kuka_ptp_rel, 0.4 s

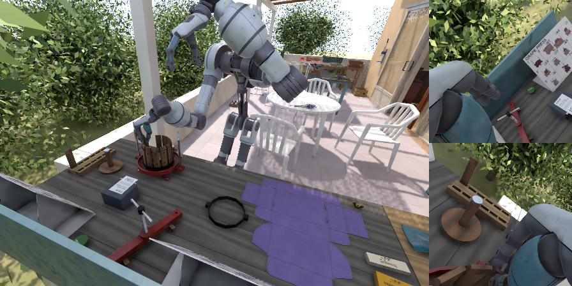R joints 45 -8 -15 93 -42 -115 60, 732 -131 187, -1 -5 -100, 40 -91 4, 6, tips 22 43 153, 30 70 155, 5 68 154. L joints 101 42 -48 103 65 -108 47, 693 202 633, 0 0 -100, -100 0 0, 119, tips 21 14 152, 30 -130 154, 6 -130 154. Torso joints 542. Base. Camera 1220 819 743, -66 -57 -49, -67 75 4

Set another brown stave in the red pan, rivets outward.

R: PTP_REL {A1 0.88, A2 -2.40, A3 2.22, A4 0.98, A5 -3.54, A6 -0.17, A7 -3.60}
R: GRIP(17.2)
R: SET_thumb({thumb_x -0.3, thumb_y -8.4, thumb_z 0.4})
R: SET_index({index_x 0.1, index_y 8.9, index_z 0.1})
R: SET_middle({middle_x -0.1, middle_y 9.8, middle_z 0.3})
L: PTP_REL {A1 -0.01, A2 0.09, A3 0.07, A4 0.09, A5 0.06, A6 -0.01, A7 0.01}
